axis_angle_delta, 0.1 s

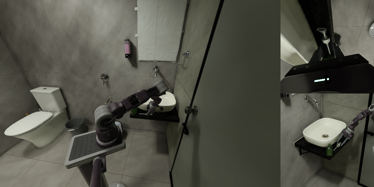R 492 328 60, -11 52 -85, -41 -80 -44, 43. Camera 143 -375 683, 32 83 -46, 93 -36 0

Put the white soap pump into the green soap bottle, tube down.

position: 0.0 0.1 -0.1; rotation: -0.33 -0.91 -0.26 0.3
